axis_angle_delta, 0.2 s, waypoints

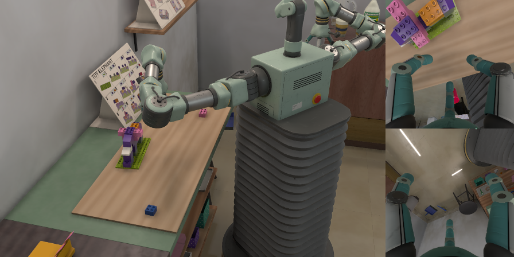R 261 -428 239, 0 0 -100, 37 93 0, 142, tips 0 -82 147, 71 41 147, -71 41 147. L 281 457 198, 0 0 -100, 75 -67 0, 76, tips 0 46 146, 39 -23 147, -40 -23 147. Base. Camera -1092 1177 1056, 72 -46 -52, -55 -83 -3

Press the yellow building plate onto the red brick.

done
